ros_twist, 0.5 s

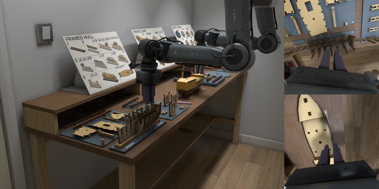R 302 -271 942, 0 1 -100, -100 1 0, 16. L 302 359 939, 1 0 -100, -37 -93 -1, 16. Base. Camera -215 1296 1277, 48 -83 -28, -86 -50 -1

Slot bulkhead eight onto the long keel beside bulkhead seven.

right_twist: {linear: {x: 0.000, y: 0.000, z: 0.000}, angular: {x: 0.00, y: 0.00, z: 0.00}}
right_gripper: {position: 0.016}
left_twist: {linear: {x: 0.015, y: -0.184, z: -0.008}, angular: {x: 0.00, y: 0.01, z: -0.71}}
left_gripper: {position: 0.016}
cmd_vel: {linear: {x: 0.000, y: 0.000}, angular: {z: 0.000}}
